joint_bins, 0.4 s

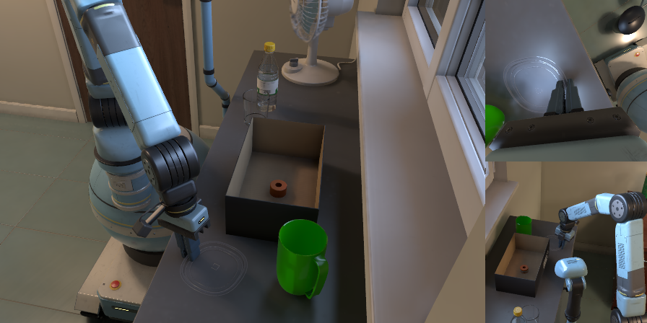R joints -21 22 20 110 -7 43 -115, 628 377 14, 4 11 -99, -36 -93 -11, 8. Camera 1160 586 693, -77 -15 -62, -20 98 1

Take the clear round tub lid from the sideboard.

123 117 128 106 124 176 137 0
